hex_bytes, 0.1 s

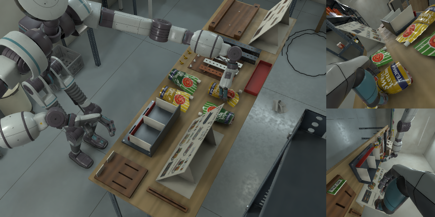R -281 1302 793, 66 52 -54, 64 -1 77, 34, tips 21 31 153, 30 85 154, 5 85 154. L 356 1490 1203, 13 99 -6, 38 1 93, 48, tips 22 -22 153, 29 -92 155, 6 -89 155. Base. Camera 1499, -1 81 59, 100 1 0

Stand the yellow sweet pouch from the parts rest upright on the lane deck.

800800800800800800B628008008008008008008008008007FF7FD7F1800800800B76800800800800800800800800800800800800
